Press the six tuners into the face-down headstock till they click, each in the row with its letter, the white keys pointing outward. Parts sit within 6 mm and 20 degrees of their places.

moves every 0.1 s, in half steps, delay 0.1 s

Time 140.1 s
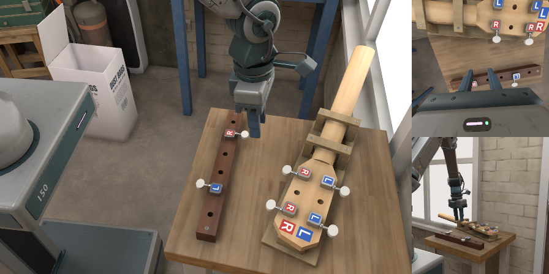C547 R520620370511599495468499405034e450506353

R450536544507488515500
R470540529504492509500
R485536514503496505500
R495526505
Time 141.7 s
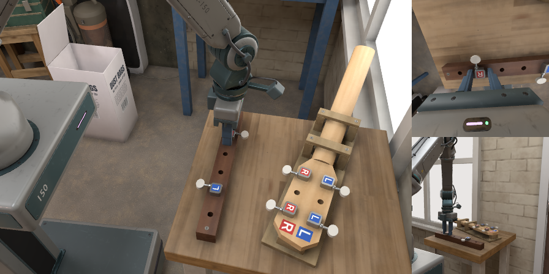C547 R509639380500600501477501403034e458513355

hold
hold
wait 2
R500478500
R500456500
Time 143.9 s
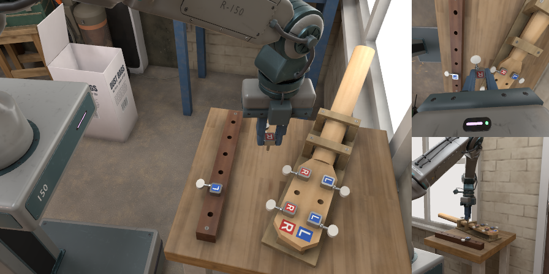C547 R526617355500600500600500507022e454520324

R534502451500410500500
R532504452502410500500
R529506457502416500500
R526508461502426498500
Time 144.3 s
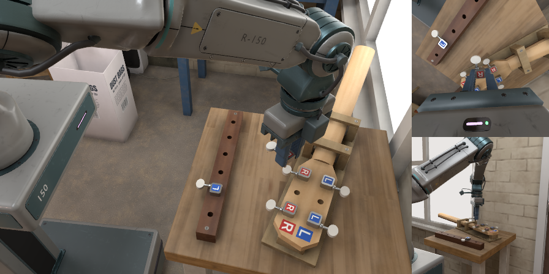C547 R533617345499600500576500565022e456528315

R522512469500444498500e509536475
R517514476500464500500
R511518485500482500500
R505518493
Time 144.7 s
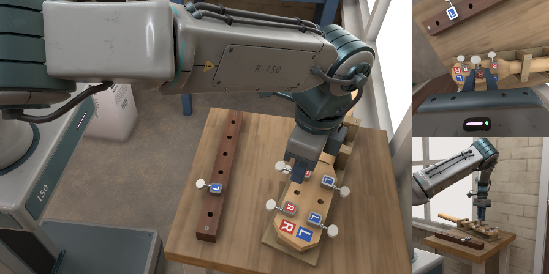C547 R538620339500600500549500587022e458536310

R500512500
R500504500
hold
hold
R502510498500500498500
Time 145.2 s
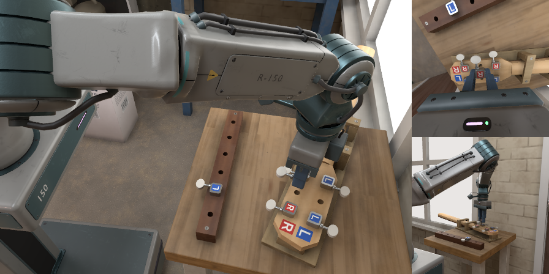C547 R538622338500600500548500588022e459538310

R503524497499500496500
R502536498
R500540500
R500538500
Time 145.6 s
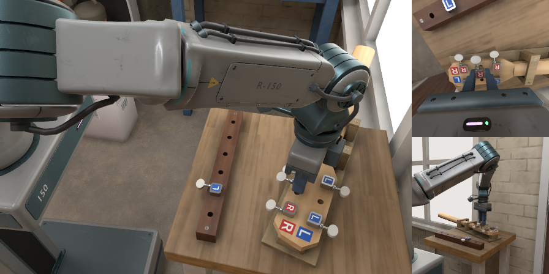C547 R538626338502600499548500588022e460539309

R500536500
R500530500
R498528500
R498532500500500500500
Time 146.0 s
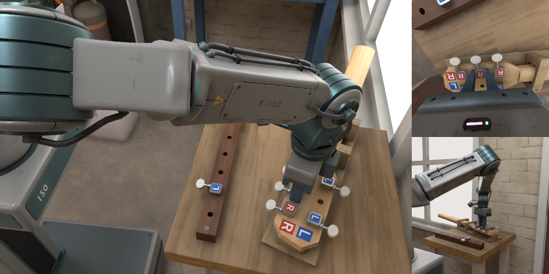C547 R538633338502600499548500588022e461542309

R498538500
R498540500
hold
hold
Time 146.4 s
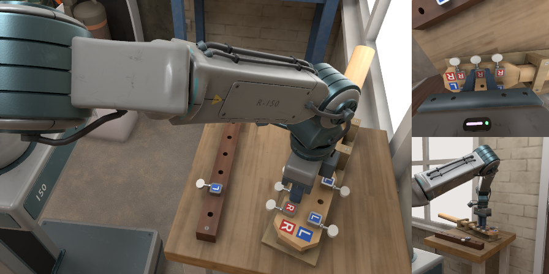C547 R538633338502600499548500588022e462542309

R498518500
R500498500
R500494500
hold
hold
